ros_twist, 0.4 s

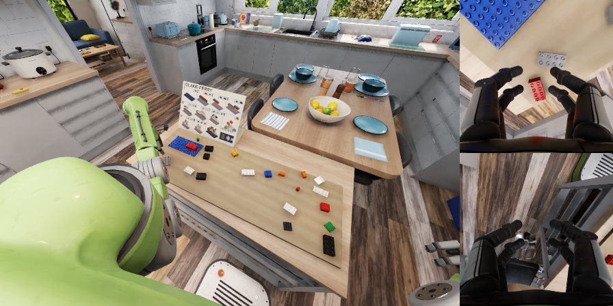R 475 -521 109, 0 0 -100, -38 93 0, 43, tips 18 -30 147, 18 29 147, -18 29 147, -18 -30 147. L 415 628 83, 1 0 -100, -64 -76 -1, 44, tips 19 29 147, 18 -30 147, -18 -31 146, -18 30 147. Base. Camera 103 37 676, 59 31 -75, 46 -89 0

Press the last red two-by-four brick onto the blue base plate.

right_twist: {linear: {x: 0.000, y: 0.000, z: 0.000}, angular: {x: 0.00, y: 0.00, z: 0.00}}
right_gripper: {position: 0.043}
right_thumb: {thumb_x: 0.000, thumb_y: 0.000, thumb_z: 0.000}
right_index: {index_x: 0.000, index_y: 0.000, index_z: 0.000}
right_middle: {middle_x: 0.000, middle_y: 0.000, middle_z: 0.000}
right_ring: {ring_x: 0.000, ring_y: 0.000, ring_z: 0.000}
left_twist: {linear: {x: -0.095, y: 0.073, z: -0.044}, angular: {x: 0.00, y: 0.00, z: 0.62}}
left_gripper: {position: 0.044}
left_thumb: {thumb_x: 0.000, thumb_y: 0.000, thumb_z: 0.000}
left_index: {index_x: 0.000, index_y: 0.000, index_z: 0.000}
left_middle: {middle_x: 0.000, middle_y: 0.000, middle_z: 0.000}
left_ring: {ring_x: 0.000, ring_y: 0.000, ring_z: 0.000}
cmd_vel: {linear: {x: 0.000, y: 0.000}, angular: {z: 0.000}}
